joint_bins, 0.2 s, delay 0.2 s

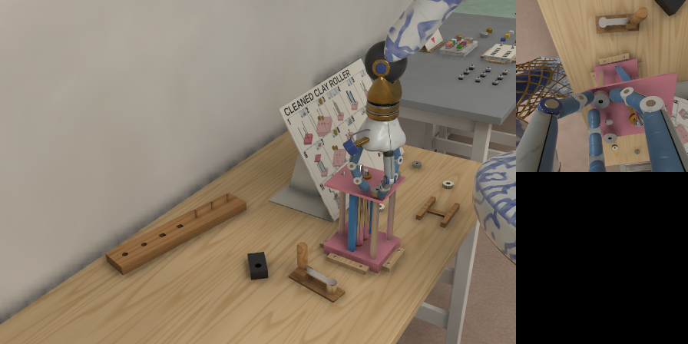R joints -75 24 -22 124 16 35 54, 270 309 201, 0 1 -100, 97 -22 0, 26, tips 0 -21 147, 21 8 146, -18 -3 142. Torso joints 584. Base. Camera -532 913 785, 80 -35 -48, -42 -91 -5

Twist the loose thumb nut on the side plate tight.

144 128 145 129 119 124 76 41 128 126 129 123 128 128 131 137 131 128 128 128 128
